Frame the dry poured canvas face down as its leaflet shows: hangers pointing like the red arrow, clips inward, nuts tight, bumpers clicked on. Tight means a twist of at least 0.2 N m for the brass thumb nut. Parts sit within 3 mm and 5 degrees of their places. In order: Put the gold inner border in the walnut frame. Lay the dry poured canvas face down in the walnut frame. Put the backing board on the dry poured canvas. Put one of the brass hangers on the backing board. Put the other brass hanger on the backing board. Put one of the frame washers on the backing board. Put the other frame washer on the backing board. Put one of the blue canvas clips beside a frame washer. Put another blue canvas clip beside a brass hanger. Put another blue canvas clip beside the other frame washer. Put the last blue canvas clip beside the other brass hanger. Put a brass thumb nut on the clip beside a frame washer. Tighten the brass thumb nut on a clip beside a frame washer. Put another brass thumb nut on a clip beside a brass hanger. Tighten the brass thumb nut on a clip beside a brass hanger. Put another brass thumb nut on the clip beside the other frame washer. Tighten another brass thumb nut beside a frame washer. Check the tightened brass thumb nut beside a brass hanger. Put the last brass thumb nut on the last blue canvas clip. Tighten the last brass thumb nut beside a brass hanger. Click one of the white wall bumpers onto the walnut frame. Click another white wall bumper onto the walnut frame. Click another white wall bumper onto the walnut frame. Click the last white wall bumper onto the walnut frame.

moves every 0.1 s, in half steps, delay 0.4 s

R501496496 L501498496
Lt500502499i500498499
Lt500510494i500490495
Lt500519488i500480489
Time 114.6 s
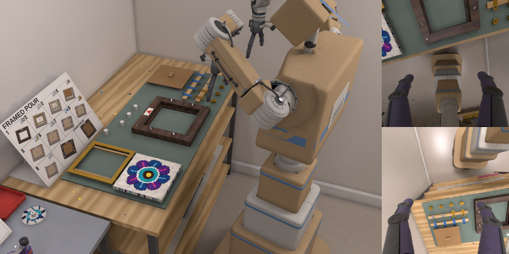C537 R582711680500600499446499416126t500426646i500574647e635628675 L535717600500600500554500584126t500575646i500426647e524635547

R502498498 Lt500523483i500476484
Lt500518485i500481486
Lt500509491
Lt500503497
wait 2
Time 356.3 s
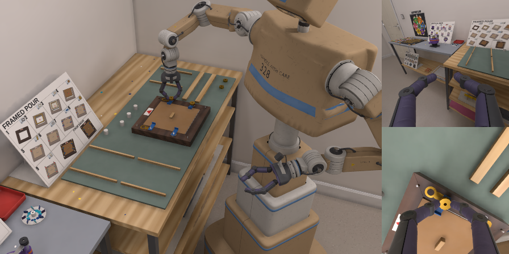C537 R483769666500600500600500504018t500482645i500517646e522672689 L555742493405527483483500598034t500525646i500475646e677717500

R502496500498612500500
R504496499500612500500
R502496500500614500500
R502496500500612500500
R504496499500612500500e506514501
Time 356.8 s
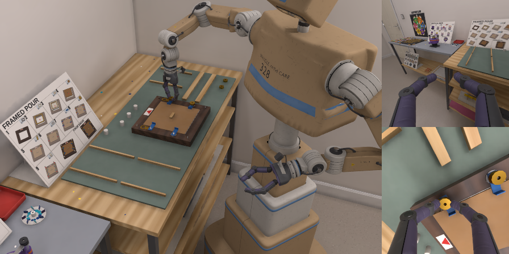C537 R483769666500600500546500411018t500482645i500517645e523672690 L555742493405527483483500598034t500525646i500475646e677717500

R504496499500612500500
R504496499500612500500
R502496500500614502500
R502496500500614502500
R504496497500612500500e500500500
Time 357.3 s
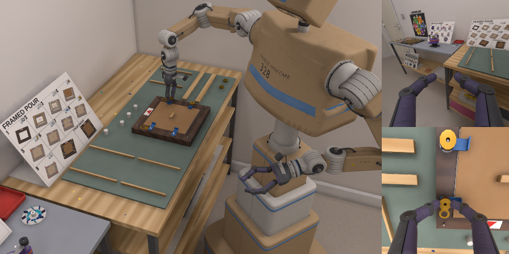C537 R483769666500600500448500415018t500482645i500517646e524675690 L555742493405527483483500598034t500525646i500475646e677717500

R502496500498610500500
R502496500498612500500
R504496499500612502500
R504496497500604500500t500512495i500483493
R502496498500570500500t500504499i500494498
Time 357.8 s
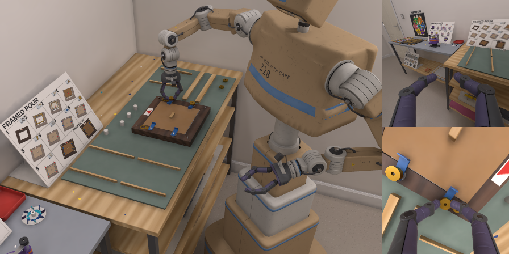C537 R483769666500600500400500502018t500482645i500517646e524676690 L555743493405527483483500598034t500525646i500475646e677717500

R502494500t500499500i500501500
R502484500500492502500t500497500i500502500
R502478498500466500500e493472504
R502482500500430500500e490470502
R502492500500398500500t500499500i500502500e494480501
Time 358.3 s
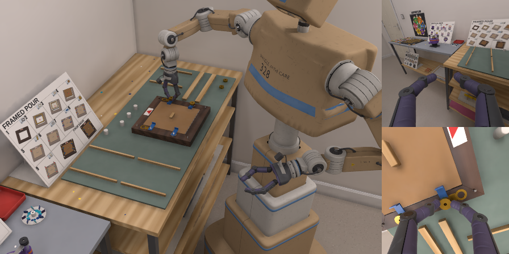C537 R483769666500600500432500573019t500482645i500517646e525679689 L555742493405527483483500598034t500525646i500475646e677717500

R504496499500384500500t500499501i500503501e496486501
R502496500500382500500t500498501
R502496500500384500500
R502496500500382500500
R504496499502382500500
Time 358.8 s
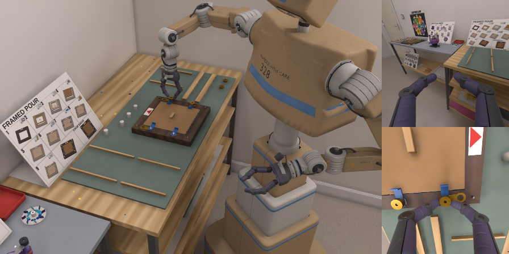C537 R483767666500600500406500535024t500479645i500520646e524673690 L555742493405527483483500598034t500525646i500475646e677717500

R504496499502382500500
R502498500500382500500
R502498500500380500500
R502496498500380500500
R504496499500384500500
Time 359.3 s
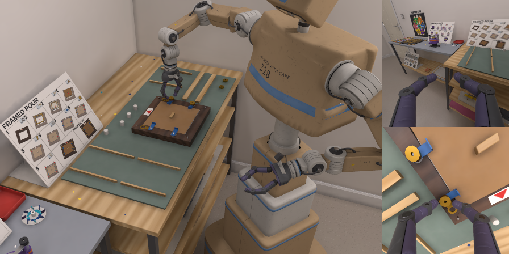C537 R483766666500600500433500426028t500477646i500522647e523671690 L555742493405527483483500598034t500525646i500475646e677717500

R504496499500382500500
R504496499502382500500
R502496500502380500500
R502498500500380500500
R502498502500380500500
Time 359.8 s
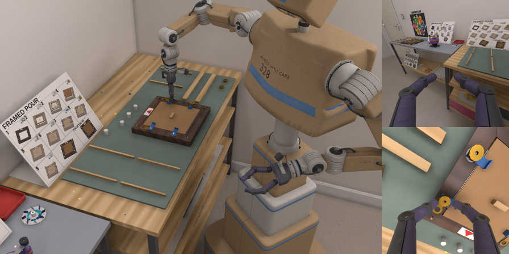C537 R484767666500600500535500406028t500477646i500522647e523670690 L555742493405527483483500598034t500525646i500475646e677717500

R502496502500384500500
R502496500500382500500
R504496499500384500500
R502496498500380500500
R502498500500382500500
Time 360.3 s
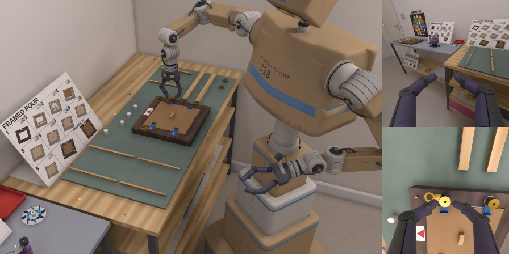C537 R483767666500600500599500490028t500477646i500522647e522669690 L555742493405527483483500598034t500525646i500475646e677717500

R502500500500384500500
R502502500500386500500
R504508499500414500500
R502512500500446500500
R502508500500474502500
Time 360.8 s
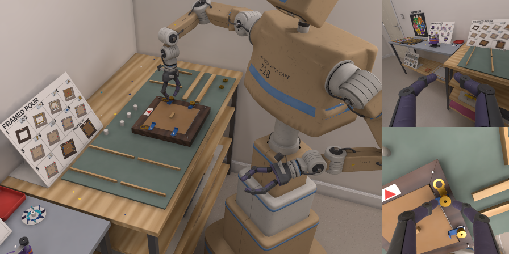C537 R484767666500600500555500583028t500477646i500522647e522669690 L555742493405527483483500598034t500525646i500475646e677717500

hold
hold
hold
Rt500505500i500495500
hold
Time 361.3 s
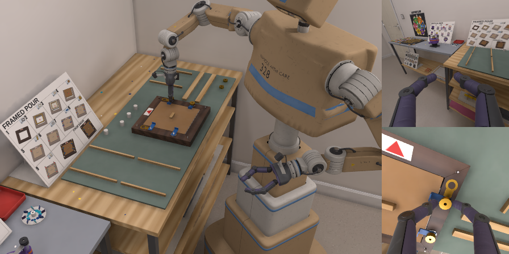C537 R483769666500600500502500600028t500477646i500522647e522670689 L554742493405527483483500598034t500525646i500475646e677717500

Rt500506500i500495500
Rt500504498i500494498
Rt500510496i500485494
Rt500516493i500476489
R502496500500508500500t500516493
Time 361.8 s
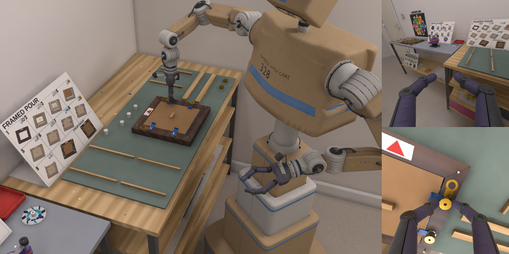C537 R483769666500600500502500600021t500481647i500519647e522670689 L555742493405527483483500598034t500525646i500475646e677717500

R502496500500524500500t500517493i500476489
R502496500500552500500
R502496500500584500500t500517493i500476489
R504496499500606500500
R504496499500610502500
R502496500500612502500
R502494498500614500500
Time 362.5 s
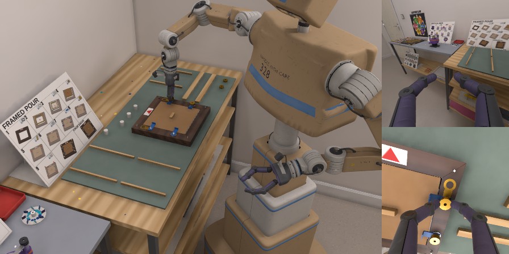C537 R483769666500600500521500598018t500482646i500517646e522671689 L555742493405527483483500598034t500525646i500475646e677717500

R502496498498612500500
R502496500498612500500
R502494500500612500500
R502496498500612500500
R502496498500612502500
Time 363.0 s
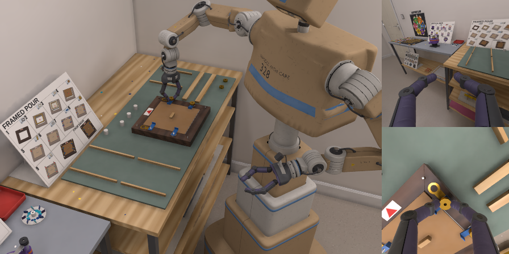C537 R483769666500600500594500535018t500482646i500517646e522672689 L555742493405527483483500598034t500525646i500475646e677717500

R502494500500610502500
R502494500500610500500
R502496500500612500500
R502496500500612500500
R502496500500610500500
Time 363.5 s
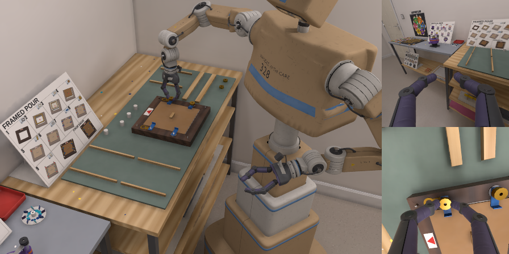C537 R483770666500600500577500437018t500482646i500517646e523672690 L555742493405527483483500598034t500525646i500475646e677717500

R502496498500610500500
R502496500500612502500e506514501
R502494500500612502500
R502496500498610500500
R502496500498614500500
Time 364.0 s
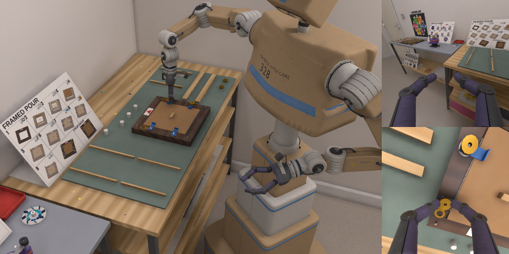C537 R483770666500600500476500403018t500482646i500517646e523674689 L555742493405527483483500598034t500525646i500475646e677717500

R502494500500610500500e500498500
R502496500500612500500
R502496500500612502500
R502494500500614502500
R502496500500610500500
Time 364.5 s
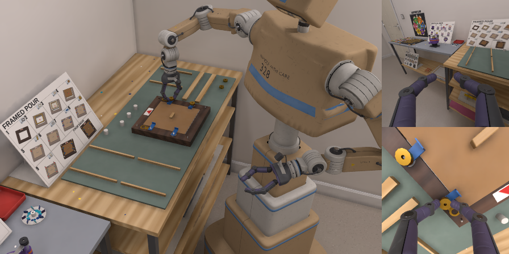C537 R483770666500600500408500461018t500482646i500517646e524677690 L555742493405527483483500598034t500525646i500475646e677717500

R502496500500588500500t500509497i500487496
R502494500500546500500t500501500i500500501
R502488500500508500500t500498500i500502500
R502480498500478500500t500496500i500503500
R502480498500446500500e491462506
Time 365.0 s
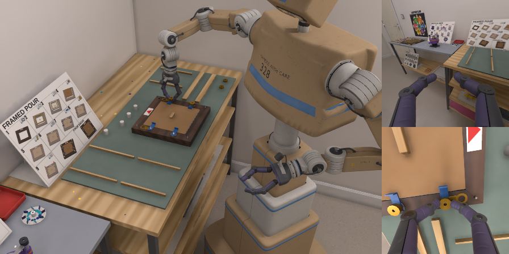C537 R483770666500600500420500560018t500482646i500517646e525679689 L555742493405527483483500598034t500525646i500475646e677717500

R504488499500412500500i500503500
R504494499500388500500
R504496499500382500500
R502496500500384500500i500501500
R502496500500380500500
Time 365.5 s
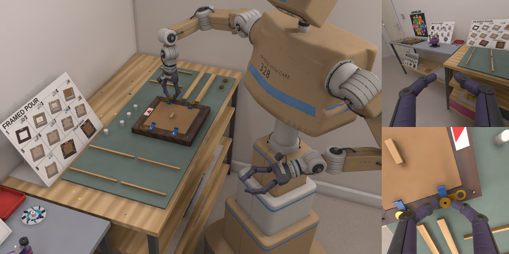C537 R483767666500600500416500554026t500478646i500520647e524674690 L555743493405527483483500598034t500525646i500475646e677718500

R502496500500380500500
R504496499500382500500
R504498499500382500500
R504498499500384500500
R502496500502382500500
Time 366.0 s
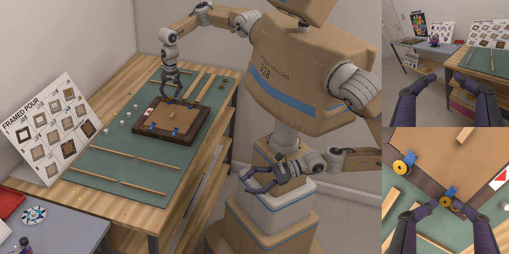C537 R483767666500600500413500450028t500478646i500522647e523671690 L555742493405527483483500598034t500525646i500475646e677718500

R502496500502380500500
R502496500500382500500
R504496499500382500500
R504496499500384500500
R502496500500384500500
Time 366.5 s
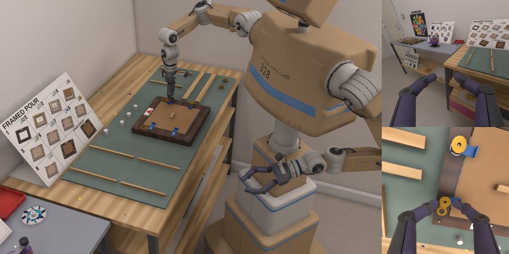C537 R483767666500600500494500400028t500478646i500522647e523670690 L555742493405527483483500598034t500525646i500475646e677718500

R502496500500382500500
R502498500500380500500
R502498500500380502500
R504498499500382500500
R502496500500382500500
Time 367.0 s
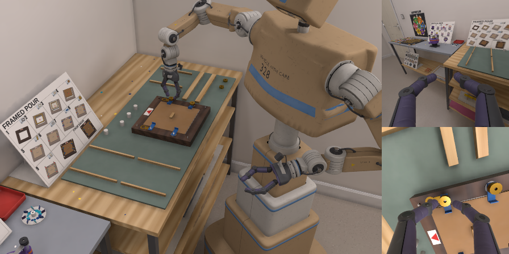C537 R484767666500600500586500448028t500478646i500522647e522670690 L555742493405527483483500598034t500525646i500475646e677718500

R502496500500380500500
R502498500500384500500
R502500500500384500500
R502506500500398502500
R502510500500430502500
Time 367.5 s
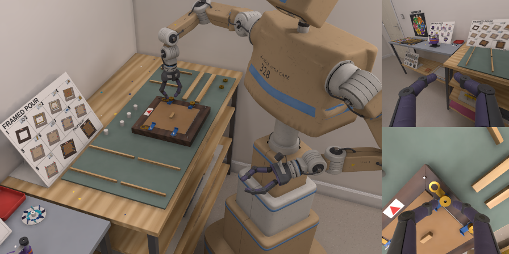C537 R483767666500600500578500562028t500478646i500522647e522669690 L555742493405527483483500598034t500525646i500475646e677718500

R504510499500460500500
R502504500500484500500
hold
hold
hold
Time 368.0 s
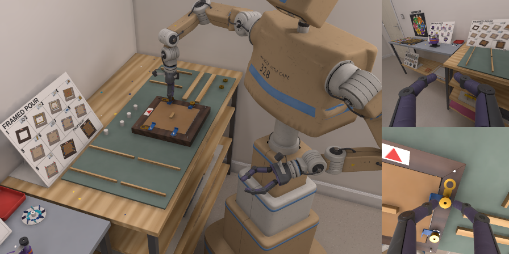C537 R483769666500600500505500600028t500478646i500522647e522670689 L555742493405527483483500598034t500525646i500475646e677718500

Rt500505500i500495500
hold
Rt500505500i500495500
Rt500503498i500495498
Rt500510496i500486494
Rt500516493i500477489
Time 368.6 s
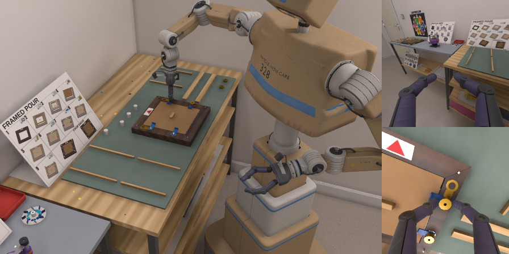C537 R483769666500600500501500600024t500480646i500520647e522671689 L555742493405527483483500598034t500525646i500475646e677718500

R504496499500508500500t500517493i500477489
R504496499500524500500t500517493i500477490
R504496499500554500500
R504496499500590500500
R504496499500612500500
R504494497500618500500
R504496497500620500500
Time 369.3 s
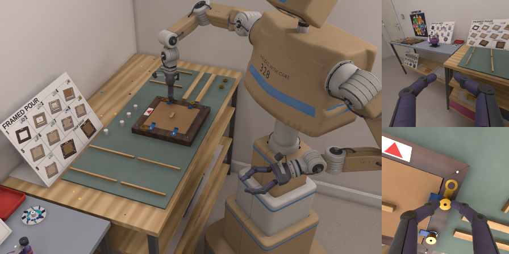C537 R483770666500600500509500600018t500482645i500517646e522671689 L554742493405527483483500598034t500525646i500475646e677718500

R504496497500620502500
R504494497500620502500
R502496498500622500500
R502496498500620500500
R502494498500620500500
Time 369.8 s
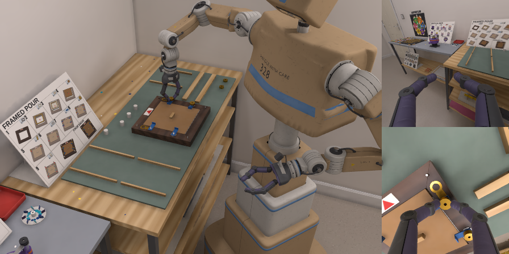C537 R483770666500600500588500548018t500482645i500517646e522671689 L554742493405527483483500598034t500525646i500475646e677718500

R502494498498622500500
R502496498498620500500
R502494498500622500500
R502494498500622500500
R502496498500620502500
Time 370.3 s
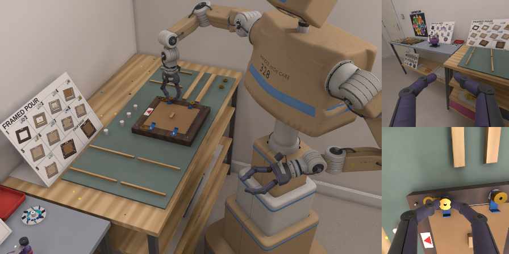C537 R483770666500600500581500442018t500482646i500517646e522672689 L555742493405527483483500598034t500525646i500475646e677718500

R502494498500622502500
R502494500500622500500e506512501
R500494500498622500500
R502494500500620500500
R502494500500622502500
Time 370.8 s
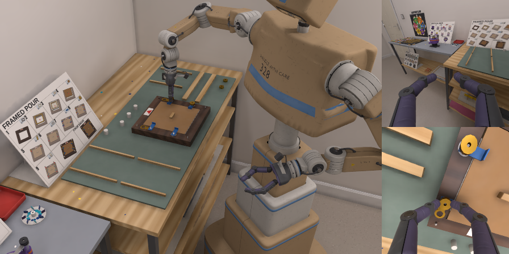C537 R483770666500600500484500401018t500482646i500517646e523674690 L555742493405527483483500598034t500525646i500475646e677718500

R502494500500622502500e502500502
R502494500500622500500
R502494500500620500500
R502494500500620500500
R502494500500596502500t500509497i500488496
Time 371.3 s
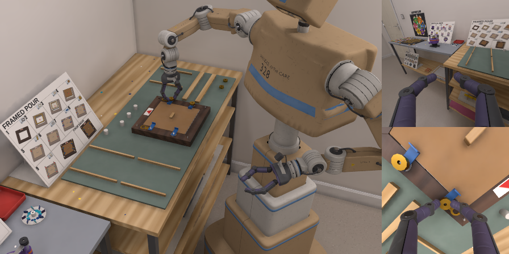C537 R483770666500600500401500483018t500482645i500517646e524676690 L554742493405527483483500598034t500525646i500475646e677717500

R502494500500550502500t500501500i500499500
R502488500500506500500t500498500i500502500
R502480500500478500500t500497500i500503500
R502478500500448500500
R504488499500412500500t500498500i500502500
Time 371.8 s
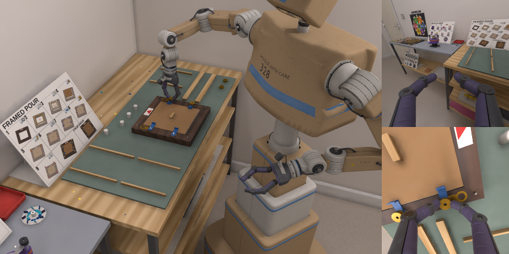C537 R483770666500600500430500572019t500482646i500517646e525679689 L555742493405527483483500598034t500525646i500475646e677717500

R504494499500390500500i500502500
R504496499500382500500t500499500i500502500
R502498500500380500500t500499500
R502498500500382500500
R502496500500380500500
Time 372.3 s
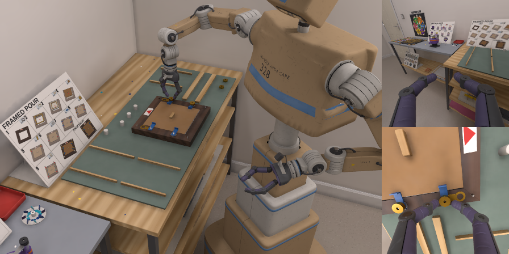C537 R483767666500600500410500544025t500478646i500520646e525675690 L555742493405527483483500598034t500525646i500475646e677717500

R504496497502380500500
R504496497502384500500
R504496499500382500500
R502496502500382500500
R502496500500380500500
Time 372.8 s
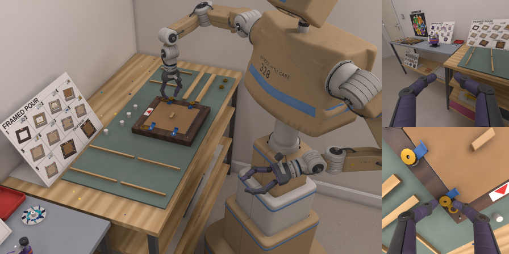C537 R483767666500600500427500431028t500477646i500522646e523672690 L555742493405527483483500598034t500525646i500475646e677717500

R502498500500384500500
R504498499502382500500
R504496499502382500500
R504496499500380500500
R502496500500382500500
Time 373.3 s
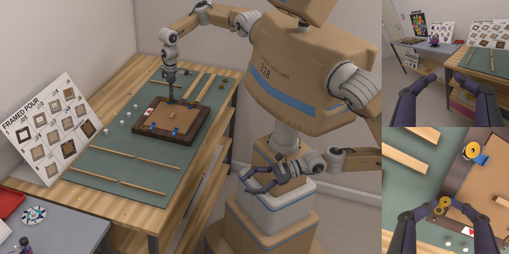C537 R483767666500600500528500404028t500477646i500522646e523670690 L555742493405527483483500598034t500525646i500475646e677717500

R502496500500382500500
R502496500500380500500
R502496502500382500500
R502496500500380500500
R502498500500382500500
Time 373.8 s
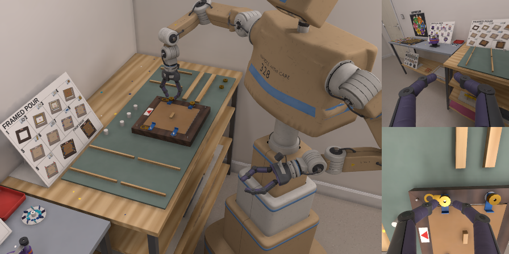C537 R483767666500600500598500480028t500477646i500522646e522670690 L555742493405527483483500598034t500525646i500475646e677717500

R502498498500384502500
R502500500500382502500
R502506500500400500500
R502512500500430500500
R502510500500462500500
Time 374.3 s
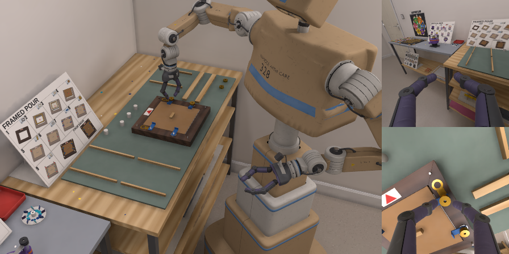C537 R483767666500600500571500571028t500477646i500522646e522669690 L555742493405527483483500598034t500525646i500475646e677717500

R502502500500484500500
R502498500
hold
hold
R502496500500488500500
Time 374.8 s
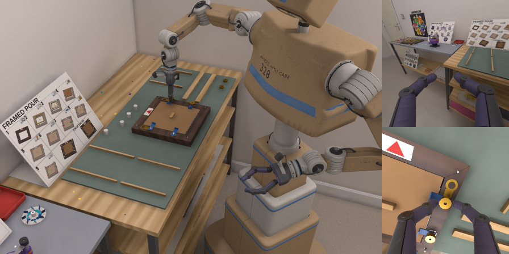C537 R483769666500600500501500600028t500477646i500522646e522671689 L555742493405527483483500598034t500525646i500475646e677717500

R502496500500476500500
R504496499500472500500
R504496499500474500500t500505500i500495500
R502496500500484502500
R502498500t500505500
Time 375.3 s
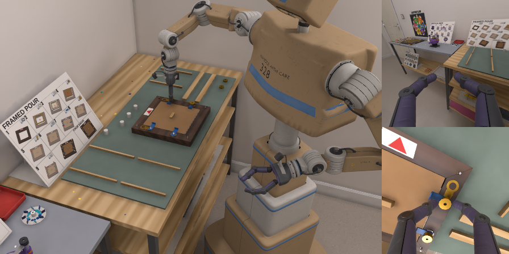C537 R483769666500600500494500600028t500477646i500522646e522671689 L555742493405527483483500598034t500525646i500475646e677717500

Rt500501500i500499500
Rt500512495i500483493
Rt500522490i500468484
R502496500500502500500t500529484i500460475
R502496500500516500500t500528485i500461477
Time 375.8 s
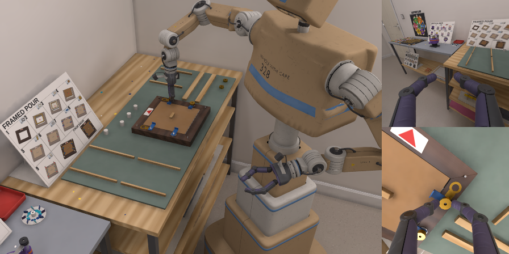C537 R483769666499600500479500598022t500480646i500519647e522670689 L555742493405527483483500598034t500525646i500475646e677717500

R502496500500536500500t500529485i500461477
R502496500500568500500t500528486
R502496500500596500500
R502494500500610500500
R502496500500612500500
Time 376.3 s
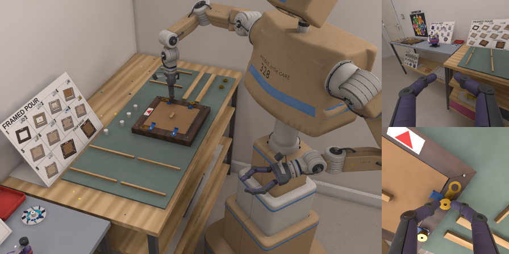C537 R483770666500600500488500599017t500483645i500517646e522671689 L554742493405527483483500598034t500525646i500475646e677717500

R504496499500610502500
R504494499500612502500
R502496500500612500500
R502496500500614500500
R504494499500610500500
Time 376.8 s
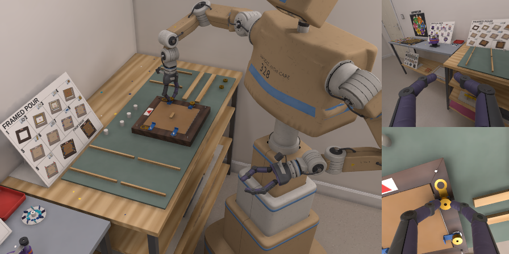C537 R483770666500600500570500571017t500483645i500517646e522671689 L555742493405527483483500598034t500525646i500475646e677717500

R502494500500610500500
R502496500500612500500
R504494499500610502500
R504494499500612502500
R502496500500610500500
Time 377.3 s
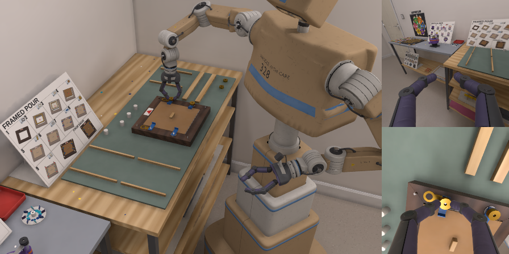C537 R483770666500600500597500476017t500483645i500517646e522672689 L554742493405527483483500598034t500525646i500475646e677717500

R502494500500612500500
R502494500500612502500
R502496500500614502500e504508501
R502494500498606500500
R502494500498566500500
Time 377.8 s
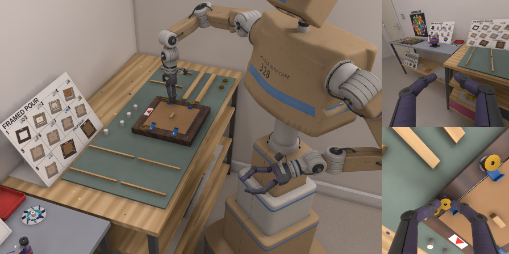C537 R483770666500600500520500402017t500483645i500517646e523674689 L555742493405527483483500598034t500525646i500475646e677717500

R502494500500524500500
hold
hold
hold
hold
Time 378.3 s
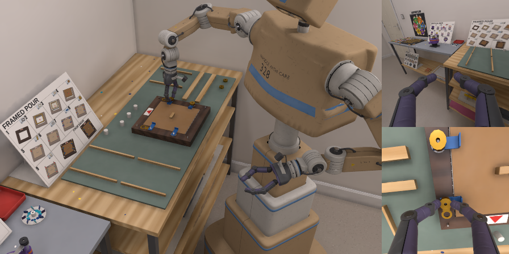C537 R483770666500600500451500413017t500483645i500517646e524675690 L555742493405527483483500598034t500525646i500475646e677718500

hold
R502492500
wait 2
R502492500500516502500
R502492500500532502500
R502492500500538500500
R502492500500540500500
R502494500500540500500
R502494500500540500500e504512499
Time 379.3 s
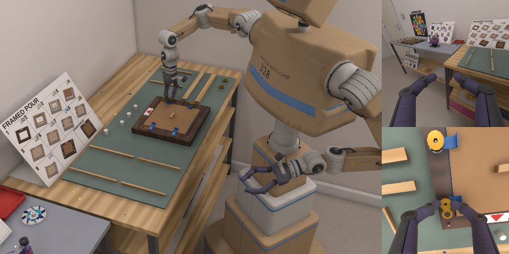C537 R483770666500600500444500417017t500483645i500517646e524674690 L554742493405527483483500598034t500525646i500475646e677717500

R502494500500538500500
R502494500500540500500
R502494500500540500500e494488499
R502494500500538500500
R502494500500538502500
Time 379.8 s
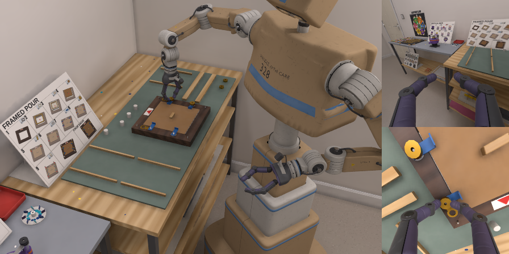C537 R483769666500600500420500440017t500483645i500517646e524676690 L555742493405527483483500598034t500525646i500475646e677717500

R502494500500540502500
R502494500500540500500
R502494500500538500500
R502494500500538500500
R502494500500540500500
